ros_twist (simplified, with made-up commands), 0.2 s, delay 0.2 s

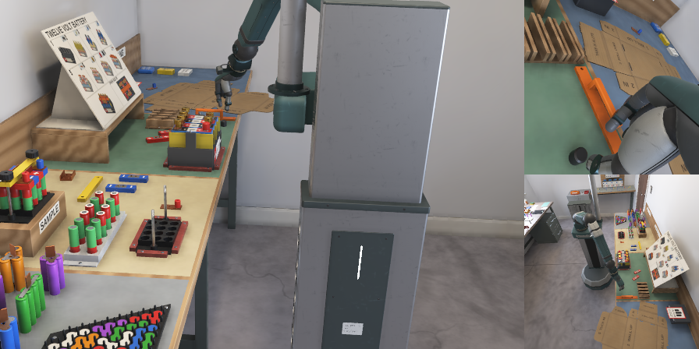R 635 379 893, 0 0 -100, 85 53 0, 20, tips 16 22 124, 15 71 125, 6 43 74. Base. Camera -1308 191 1431, 93 2 -37, 4 -100 4

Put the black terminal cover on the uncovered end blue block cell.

twist: {linear: {x: -0.009, y: -0.004, z: -0.070}, angular: {x: 0.00, y: 0.00, z: 0.00}}
gripper: {position: 0.020}
thumb: {thumb_x: 0.000, thumb_y: 0.000, thumb_z: 0.000}
index: {index_x: 0.000, index_y: 0.000, index_z: 0.000}
middle: {middle_x: 0.000, middle_y: 0.000, middle_z: 0.000}
cmd_vel: {linear: {x: 0.000, y: 0.000}, angular: {z: 0.00}}
